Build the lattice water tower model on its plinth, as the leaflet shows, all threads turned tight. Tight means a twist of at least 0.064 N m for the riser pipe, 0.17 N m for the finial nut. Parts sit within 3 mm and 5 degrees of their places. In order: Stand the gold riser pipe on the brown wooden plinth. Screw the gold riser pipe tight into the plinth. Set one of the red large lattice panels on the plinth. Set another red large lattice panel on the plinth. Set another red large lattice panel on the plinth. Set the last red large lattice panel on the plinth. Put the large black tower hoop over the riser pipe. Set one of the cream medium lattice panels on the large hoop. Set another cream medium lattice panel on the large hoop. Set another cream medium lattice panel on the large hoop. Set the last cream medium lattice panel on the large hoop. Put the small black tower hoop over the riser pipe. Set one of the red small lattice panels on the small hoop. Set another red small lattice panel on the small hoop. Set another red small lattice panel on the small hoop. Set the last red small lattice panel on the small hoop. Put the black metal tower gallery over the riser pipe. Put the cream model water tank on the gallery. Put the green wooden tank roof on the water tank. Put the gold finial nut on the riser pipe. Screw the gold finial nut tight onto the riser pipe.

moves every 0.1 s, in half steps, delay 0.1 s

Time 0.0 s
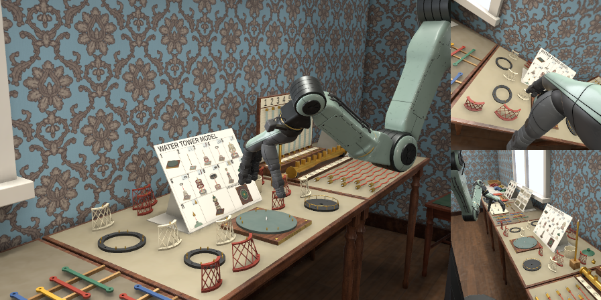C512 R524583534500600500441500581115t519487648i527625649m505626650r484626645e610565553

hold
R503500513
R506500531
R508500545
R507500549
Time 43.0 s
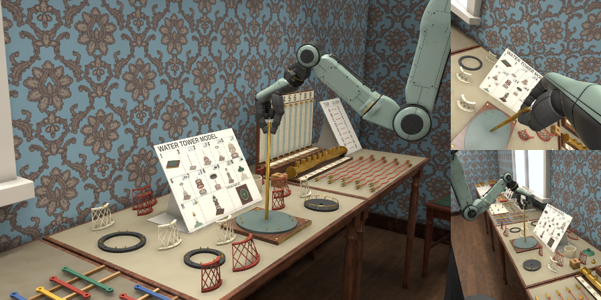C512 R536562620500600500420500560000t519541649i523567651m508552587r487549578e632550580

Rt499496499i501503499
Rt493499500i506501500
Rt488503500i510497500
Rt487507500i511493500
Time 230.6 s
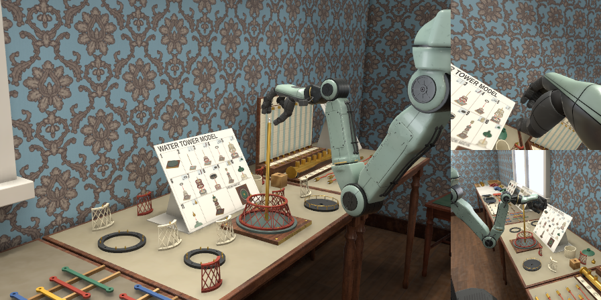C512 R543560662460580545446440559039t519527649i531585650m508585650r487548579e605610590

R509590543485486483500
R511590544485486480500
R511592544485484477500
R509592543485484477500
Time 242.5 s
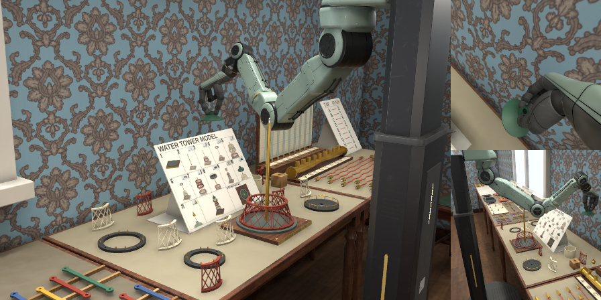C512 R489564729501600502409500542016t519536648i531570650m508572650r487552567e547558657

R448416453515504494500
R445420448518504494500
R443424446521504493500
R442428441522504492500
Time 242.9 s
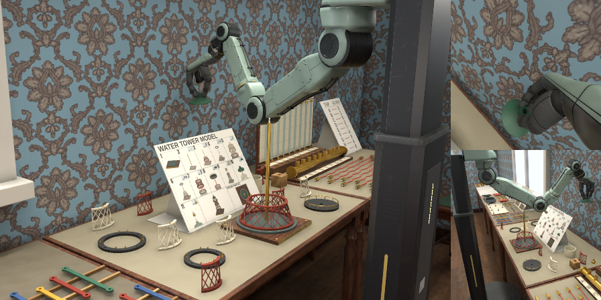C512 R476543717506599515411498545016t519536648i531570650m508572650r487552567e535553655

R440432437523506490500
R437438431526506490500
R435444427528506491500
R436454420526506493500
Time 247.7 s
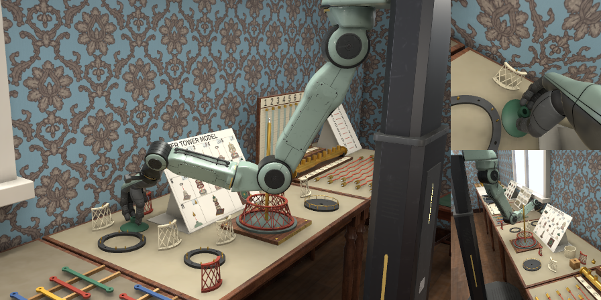C512 R429635615498600502438497579034t519527648i531580650m508581650r487551571e537590585

Rt500499500r500499506
Rt500502500r500498505
Rt500502500r500498504
hold
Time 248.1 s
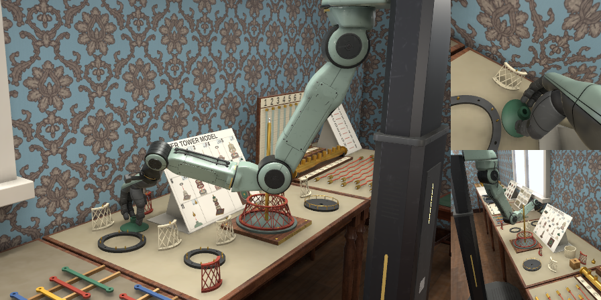C512 R429635615498600502438497579042t519525648i531586650m508587650r487549578e537590585

hold
R500490500
R500478500
R500470500
R500470500
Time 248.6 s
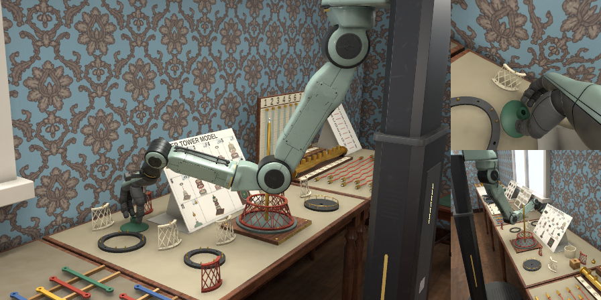C512 R429633615498600502438497579042t519526648i531586650m508587650r487548579e537590585

R500482500
hold
R502500501
hold
hold
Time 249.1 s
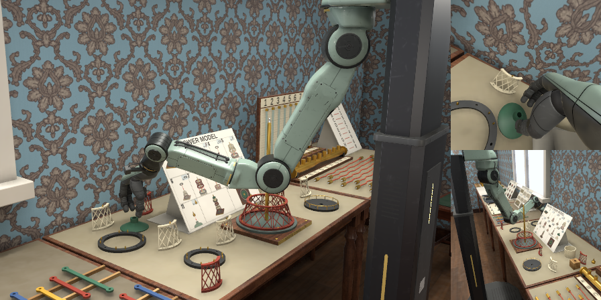C512 R429629615498600502438497579042t519526648i531586650m508587650r487548579e536590586

R500500500
Rt500499500i499502500m500499500
Rt500491502i498512502m499488493
Rt500477502i496523502m498471473
Rt500471501i491531499m499470455
Rt501472497i492524497m502482456
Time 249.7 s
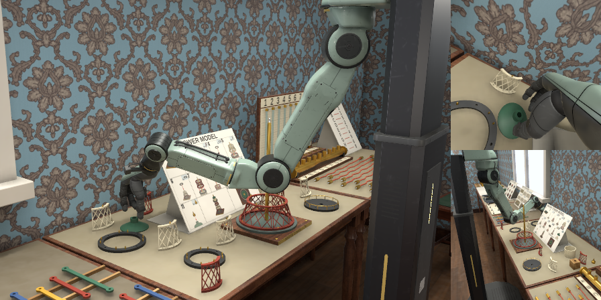C512 R429629615498600502438497579055t519510651i528605653m505564631r487548579e536590586

Ri493515496m501494473
Rt500491498m500497488
Rm500499493
Rm500500495
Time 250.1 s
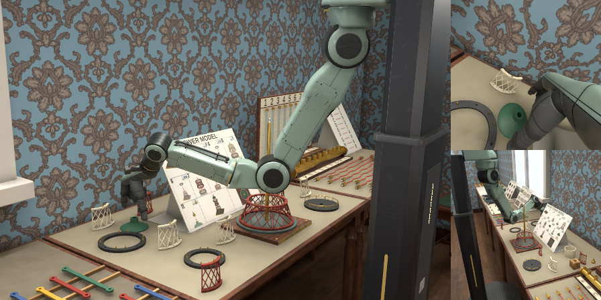C512 R429629615498600502438497579082t520487648i520625648m507552594r487548579e536590586

hold
Rt500508501i500497501
Rt500512502i500493502
Rt500513501i500490502
Rt500511500i500490501
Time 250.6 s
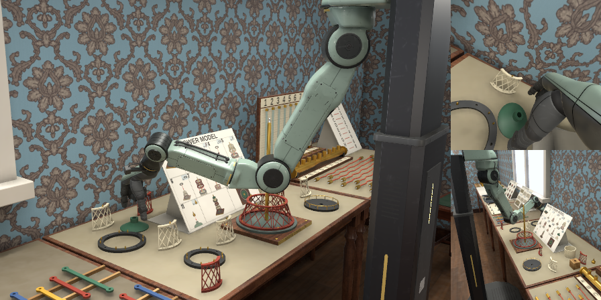C512 R429629615498600502438497579074t520494649i519622649m507552590r487548579e536590586

Rt500510500i500490500
Rt500509499i500491499
Rt500508496i500491500
Rt501510489i500491494
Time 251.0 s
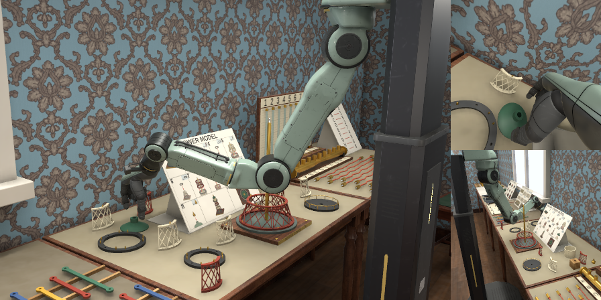C512 R429629615498600502438497579053t520508649i520608650m507552590r487548579e536590586

Rt502511483i501490489
Rt501506488i502490484
Rt501506490i502491486
Rt501507496i502491492
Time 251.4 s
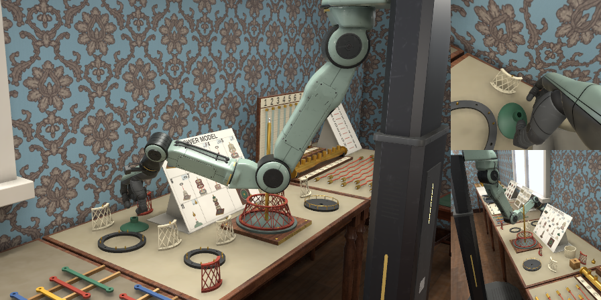C512 R429629615498600502438497579033t521521633i521593639m507552590r487548579e536590586

Rt500508497i501491497
Rt500508499
Rt500502501i500499500
Rt501499499i501495498m500500498r500500499
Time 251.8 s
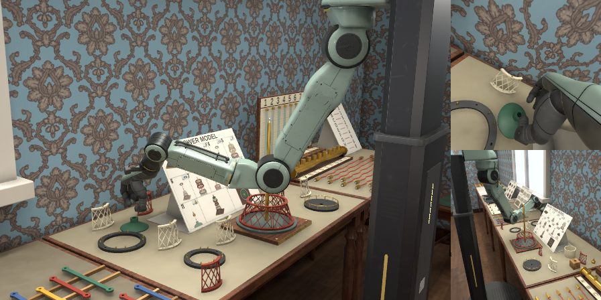C512 R429629615498600502438497579019t522529629i523583631m507552590r487548579e536590586

Rt500497500i500498500m501500500r500500501
Rt500501499
Rt500503499i500498499m500500501r500500501
Rt501511497i502490496m500500497r500501497
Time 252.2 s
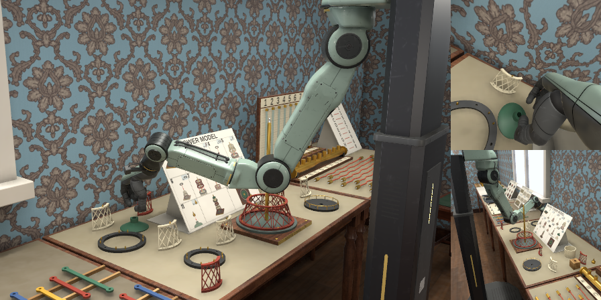C512 R429629615498600502438497579019t522528629i523580630m508552589r487548579e536590586

Rt500502500i500500501m499500500r500501500
Rt500502500i500499500m500500499r500500499
R498502493t500497502i499506502m500500502r500500502
R493504479500498500500t500498501
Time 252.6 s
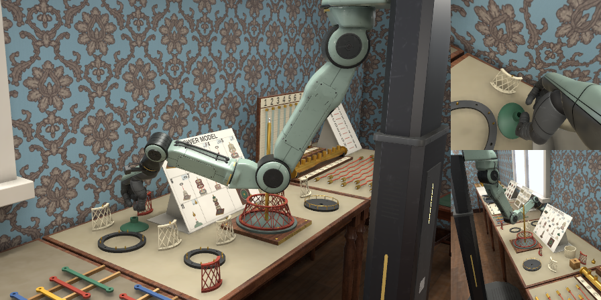C512 R429629615498600502438497579011t523534628i524577630m508552589r487549579e536590586

R486504463502494501500r500500501
R483506448502486501500
R475510439502480501500
R466516434500476500500
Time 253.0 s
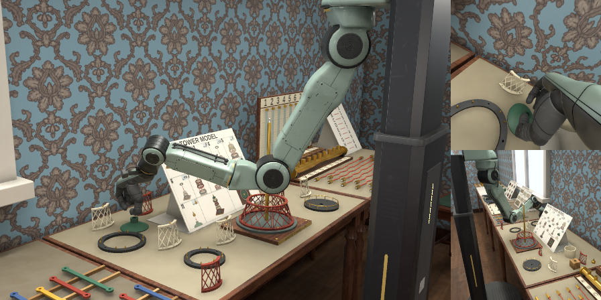C512 R426630607497600503434496575014t523533629i523580630m508552590r487549580e536590583

R460522442497476497500
R457528461495480496500
R462530480495488496500
R473524492497492497500
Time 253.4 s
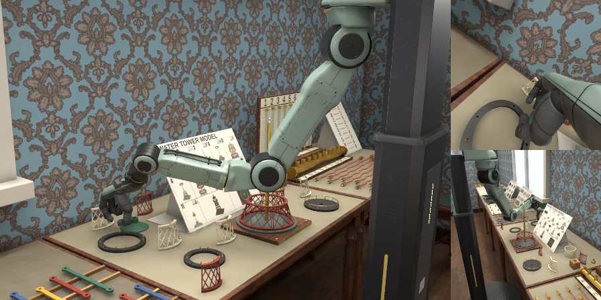C512 R418635595499600502422498563014t523533629i523580630m508552590r487549580e530587581

R484514497497496500500
R494506501
hold
hold
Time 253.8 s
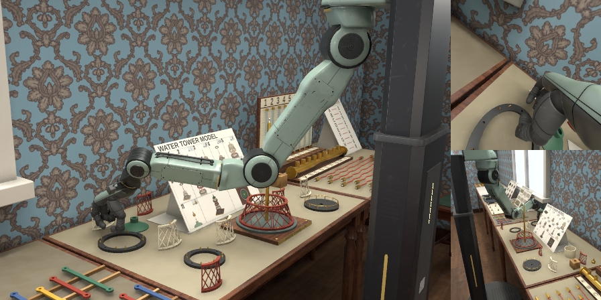C512 R414638594500600500420500560014t523533629i523580630m508552590r487549580e527584581

R497514503
R497530503
R497532503
R499526504
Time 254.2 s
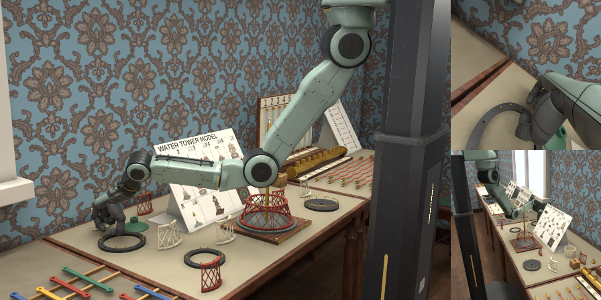C512 R414642594500600500420500560014t523533629i523580630m508552590r487549580e526584581

R497514503
R499504502
hold
hold
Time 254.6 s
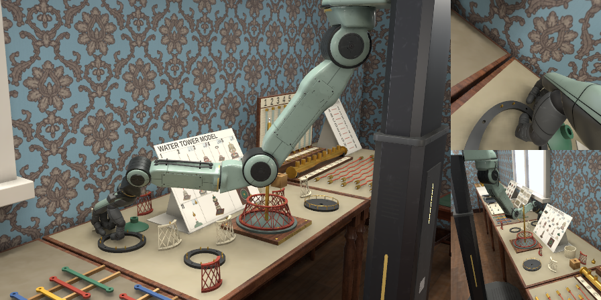C512 R413645595500600500420500560014t523532629i523579630m508552590r487549580e526584581

Rt500504500i500498501
Rt500505500i500496501
hold
Rt500503500i501496501
Ri501496501
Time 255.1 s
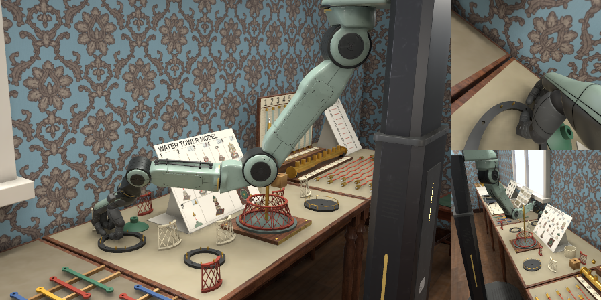C512 R413645595500600500420500560008t523537629i524576630m508552590r487549580e526584581

Rt499497500i500496501
Rt500496500i500495500
Ri500495500
Ri500495500
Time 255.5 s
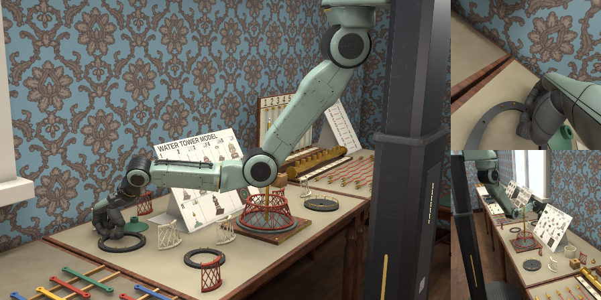C512 R413645595500600500420500560007t522535629i524571630m508552590r487549580e526584581

Ri501496501
Rt500504499i500498499m500500499r500500499
Rt501512495i502491494m500500497r500500497
Rt502519492i503485490m500499496r500500496
Rt502518492i504484490m500500496
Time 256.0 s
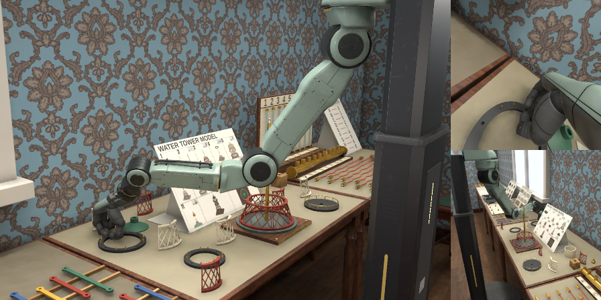C512 R413645595500600500420500560003t523537628i525567629m508552589r487549579e526584581

Rt502520491i504481489m500500496r500500497
Rm500500496r500500497
Rt502520490m500500496r500500497
Rm500500496r500501497
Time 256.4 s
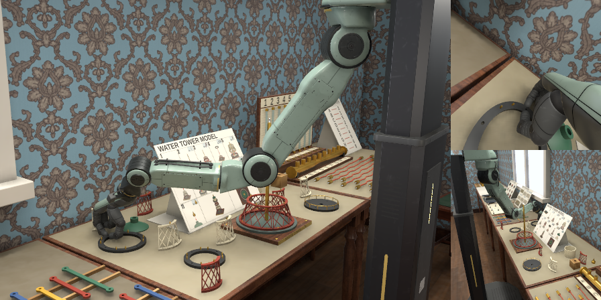C512 R413645595500600500420500560002t523538628i525567630m508552583r487549574e526584581

R501500498502500501500m500500496r500501497
R503492497505500507500
R504486498508500512500m500501497r500501497
R504478498510502513500
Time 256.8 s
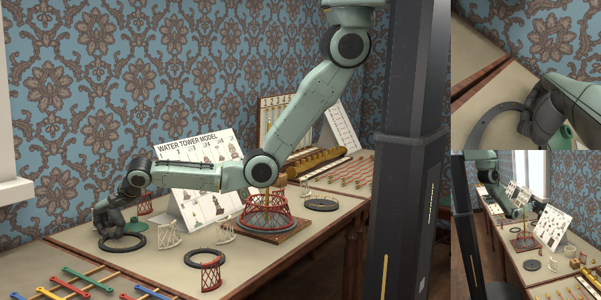C512 R413645595498600502420497560002t522538629i525567631m508552578r487550571e527585581

R506478499510502513500
R506480499510502513500i504481487m500501499r500501498
R506482502510504510500
R506480502510506510500
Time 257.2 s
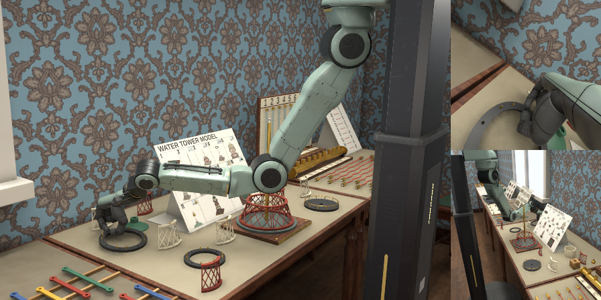C512 R414640595488599509422485561002t522538629i525567631m508553576r487551568e533588579

R507482501510506513500
R510482500510506513500
R510484503510506510500
R509484502510506510500
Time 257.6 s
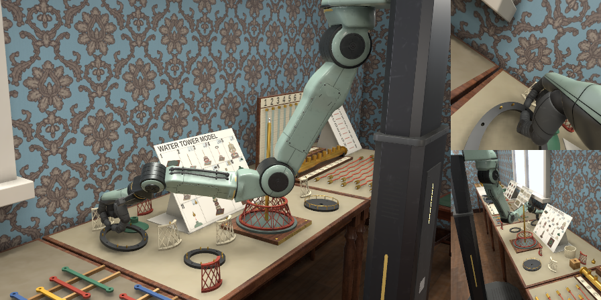C512 R415636596479596517427473563003t523538629i525566631m508554576r487551567e538591578

R507486503508508509500
R507488508508510506500
R499490514506508505500
R485494522503504503500
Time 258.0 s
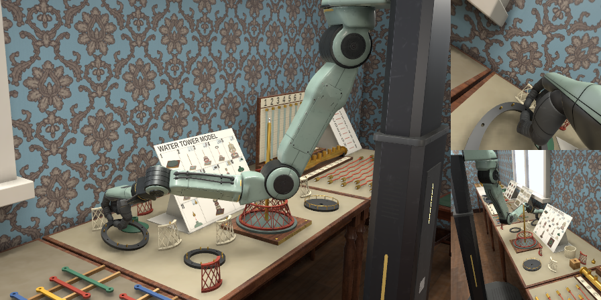C512 R417633597474593525433464565003t523538629i525566631m508554576r487551567e540592577

R483496525502506501500
R495498522500510500500
R505498517500514500500
R509496515500516500500
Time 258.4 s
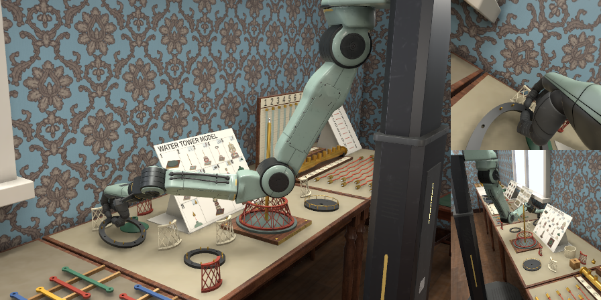C512 R414633602474593527437462568002t522538629i525566631m508554576r487551567e537590577

R510496513500516500500
R511500512500516500500
R511500512501516498500
R511498512501516498500
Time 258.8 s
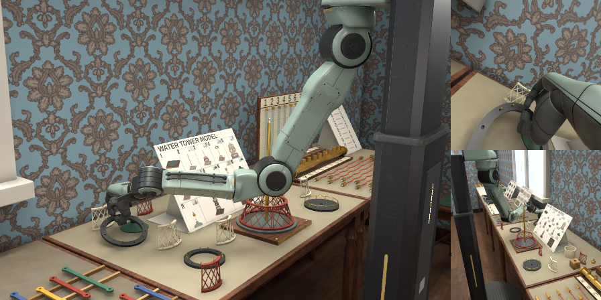C512 R417633605477593530446462575002t522538629i525566631m508554576r487551567e535589577

R512496510500516500500
R514498508500516500500
R514500508500518500500
R514498508500518500500
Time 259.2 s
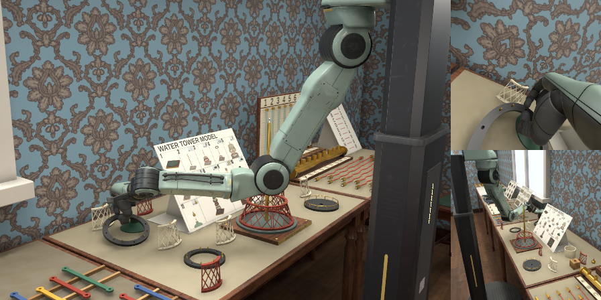C512 R419632608481592533456462581002t522538629i525566631m508554576r487551567e533588576

R514498508500516497500
R514498508500516497500
R513498506500516500500
R513498506500516500500
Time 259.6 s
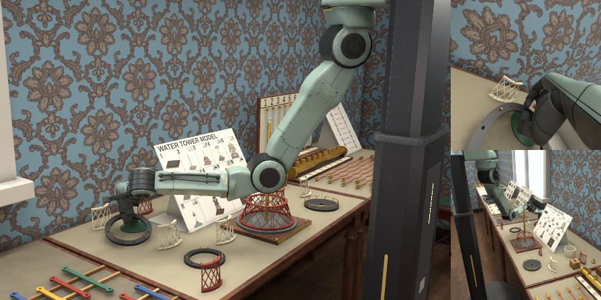C512 R423632610486593535467462586002t522538629i525566631m508554576r487551567e530586575

R515498507500516500500
R515498504500516500500
R516498503500516497500
R515498504500516497500
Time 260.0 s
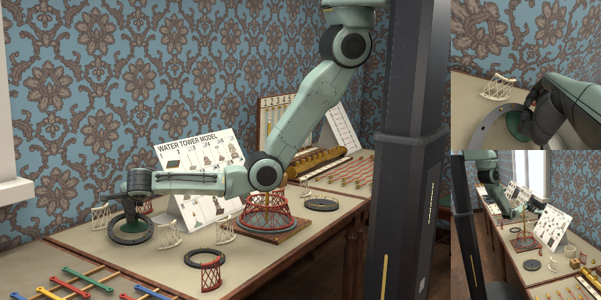C512 R426632611490593537478462590002t522538629i525566631m508554576r487551567e528585575

R515498504500516500500
R513498503500514500500
R510498500500510500500
hold
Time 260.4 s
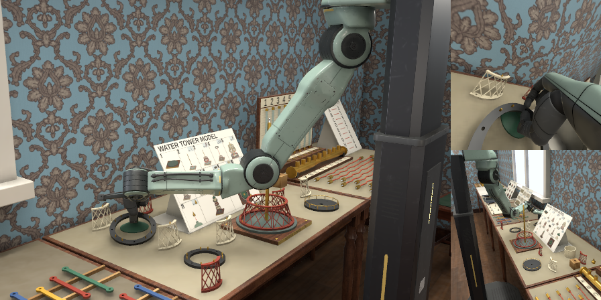C512 R430632612495593538488462592002t522538629i525566631m508554576r487551567e525583574

hold
Rt504520489i504481486
hold
R499502502498500499500
R496506505493500499500
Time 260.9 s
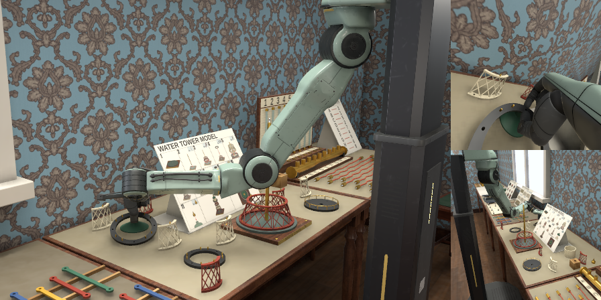C512 R430632612496593538490462592003t522538629i525566631m508554576r487551567e525583574

R492508507490500500500
R492506507493500499500
R496506505493500499500
R499504504493502499500
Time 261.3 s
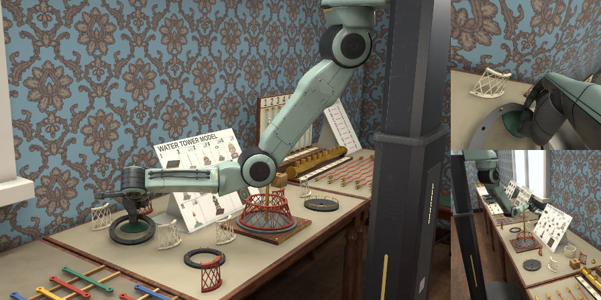C512 R429635613496595532489468594003t521538629i525566631m508554576r487551567e524582575

R500504503493502499500
R499504502493500499500
R499504502
hold
